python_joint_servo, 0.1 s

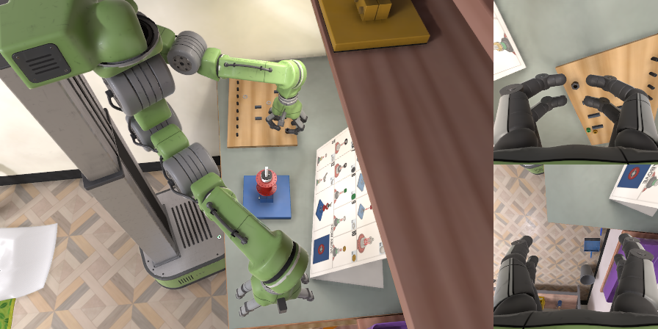R joints 75 -8 89 36 111 158 47, 192 -622 262, 0 0 -100, 98 -18 0, 126, tips 18 -74 147, 18 74 147, -18 74 147, -18 -74 147. L joints -38 7 57 28 36 -114 34, 476 -101 90, 1 2 -100, -75 66 1, 26, tips 18 21 131, 18 -21 130, -18 -21 131, -18 20 130. Torso joints 784. Base. Camera 110 -768 1062, 16 51 -85, 92 -38 -5
right.servo_j([1.315, -0.143, 1.551, 0.623, 1.941, 2.756, 0.812])
right.gripper.move(0.126)
right.move_thumb(0.018, -0.074, 0.147)
right.move_index(0.018, 0.074, 0.147)
right.move_middle(-0.018, 0.074, 0.147)
right.move_ring(-0.018, -0.074, 0.147)
left.servo_j([-0.657, 0.127, 0.995, 0.497, 0.633, -1.989, 0.586])
left.gripper.move(0.026)
left.move_thumb(0.018, 0.021, 0.131)
left.move_index(0.018, -0.021, 0.130)
left.move_middle(-0.018, -0.021, 0.131)
left.move_ring(-0.018, 0.020, 0.130)
torso.move(0.784)
base.move(0.000, 0.000, 0.000)

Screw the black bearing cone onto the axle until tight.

right.servo_j([1.316, -0.142, 1.549, 0.623, 1.941, 2.756, 0.812])
left.servo_j([-0.563, 0.155, 0.907, 0.472, 0.585, -1.855, 0.684])
left.move_thumb(0.018, 0.021, 0.130)
left.move_index(0.018, -0.021, 0.131)
left.move_ring(-0.018, 0.021, 0.130)
